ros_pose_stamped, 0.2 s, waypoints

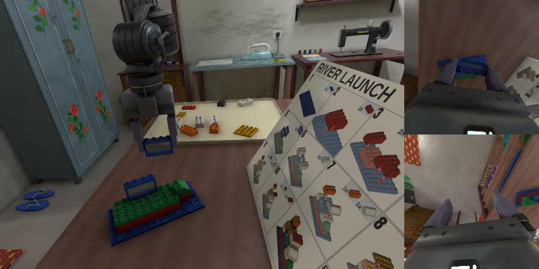R 280 -146 212, 0 0 -100, 0 100 0, 94. L 358 214 121, -1 0 -100, 25 97 0, 63. Base. Camera 809 172 351, -85 28 -45, 35 93 -9
right_pose: {position: {x: 0.2804, y: -0.1461, z: 0.2116}, orientation: {x: 0.000, y: 1.000, z: -0.001, w: 0.001}}
right_gripper: {position: 0.0940}
left_pose: {position: {x: 0.3584, y: 0.2136, z: 0.1211}, orientation: {x: -0.126, y: -0.992, z: 0.000, w: 0.003}}
left_gripper: {position: 0.0625}
base: {forward: 0.0000, left: 0.0000, turn_left: 0.000}

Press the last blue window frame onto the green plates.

right_pose: {position: {x: 0.2805, y: -0.1458, z: 0.2115}, orientation: {x: 0.000, y: 1.000, z: 0.000, w: 0.000}}
left_pose: {position: {x: 0.4030, y: 0.1895, z: 0.1250}, orientation: {x: -0.047, y: -0.999, z: 0.001, w: 0.003}}
left_gripper: {position: 0.0515}
base: {forward: 0.0001, left: 0.0000, turn_left: 0.000}
